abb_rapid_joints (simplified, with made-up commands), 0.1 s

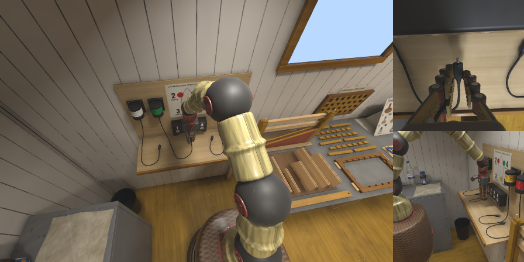R joints -9 24 25 90 -1 40 11, 627 100 84, 2 0 -100, -3 -100 0, 16. Torso joints 320. Camera 53 180 876, 62 -13 -77, -19 -98 0
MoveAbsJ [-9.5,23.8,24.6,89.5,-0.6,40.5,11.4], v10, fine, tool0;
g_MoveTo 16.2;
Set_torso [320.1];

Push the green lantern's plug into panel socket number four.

MoveAbsJ [-5.9,22.1,24.0,90.3,-0.5,42.0,7.4], v300, fine, tool0;
g_MoveTo 7.2;
